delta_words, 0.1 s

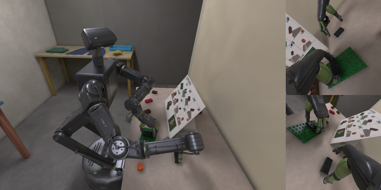R 201 623 461, -1 100 -1, 9 1 100, 94, tips 15 -8 124, 24 101 126, 6 101 126, -10 40 66, -21 39 60. L 46 649 607, 2 100 4, -96 1 27, 58, tips 15 -14 124, 23 -88 128, 6 -86 125, -11 -43 56, -22 -42 51. Base. Camera 680, 1 52 85, 100 -2 0

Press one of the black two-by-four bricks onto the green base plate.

R right 0 tipaway 0 open 1m500500500r500500500l500500500 L right 0 tipaway 0 close 15t500469492i500507500m500525494r500500500l500500500 B500500500
